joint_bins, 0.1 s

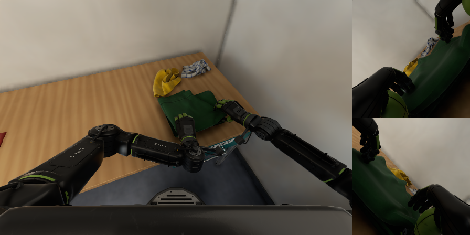R joints 12 58 -35 111 40 -16 7, 493 -215 863, 49 22 -85, 66 54 52, 43, tips 14 18 124, 21 76 125, 4 76 125, -13 76 121, -28 78 109. L joints 52 6 -99 107 -17 -109 90, 423 -42 858, 51 15 -85, -86 2 -51, 49, tips 15 -12 124, 21 -76 125, 4 -76 125, -13 -76 122, -28 -78 109. Torso joints 429. Base. Head 0 54. Camera 95 -2 1388, 58 0 -81, 0 -100 0

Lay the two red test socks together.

128 129 129 130 128 127 129 131 128 127 128 128 129 128 128 129 128 128 129 128 128 129 128 129 128 129 130 128 126 127 137 128 127 128 128 126 128 128 126 128 128 127 128 128 127 128 128 128 128 128 128 128
